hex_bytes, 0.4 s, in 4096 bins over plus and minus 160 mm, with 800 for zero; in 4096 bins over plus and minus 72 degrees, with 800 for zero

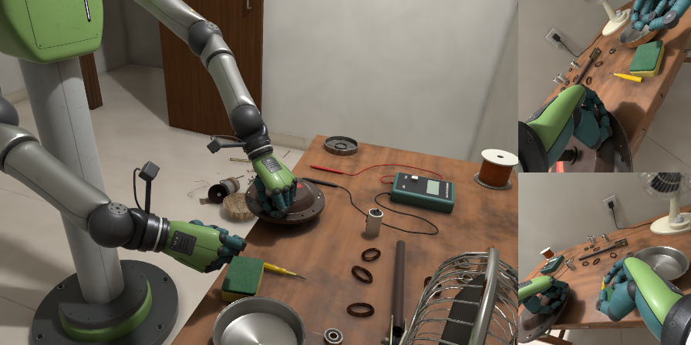R -42 497 618, 53 51 68, 80 -3 -60, 5, tips 18 33 107, 18 61 108, 6 44 74, -10 40 66, -22 39 59. L 39 553 764, 6 100 -7, -60 9 79, 0, tips 18 -35 106, 19 -55 108, 6 -43 72, -10 -40 64, -21 -39 58. Camera 1318, 1 50 87, 100 -1 0

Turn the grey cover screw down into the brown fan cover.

801800801800800800F328008008008008008008008008008008008008008008007F680A7FF7FF7B3505EC180184E80C7F179B801800800800800800800800800800
